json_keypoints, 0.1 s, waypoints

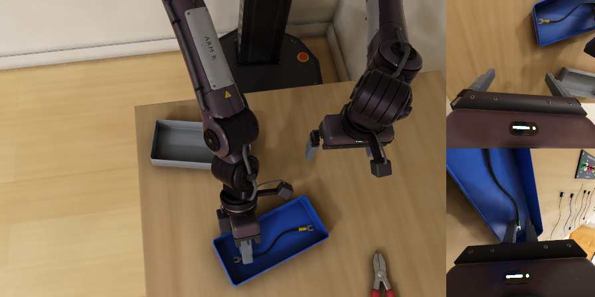R 775 -159 27, 59 9 -80, 79 11 60, 18. L 613 32 142, 0 0 -100, 0 -100 0, 110. Camera 893 -220 857, -39 3 -92, 6 100 1
{"right": {"points": [704.3, -169.4, 123.3, 760.3, -160.9, 15.8, 790.5, -156.8, 38.6]}, "left": {"points": [613.4, 31.3, 262.2, 613.2, -33.5, 142.1, 613.1, 96.5, 142.3]}}

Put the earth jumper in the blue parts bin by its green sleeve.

{"right": {"points": [701.4, -169.0, 130.6, 757.5, -160.9, 23.2, 787.8, -156.8, 46.0]}, "left": {"points": [613.2, 31.5, 262.3, 613.1, -33.3, 142.2, 613.1, 96.7, 142.4]}}
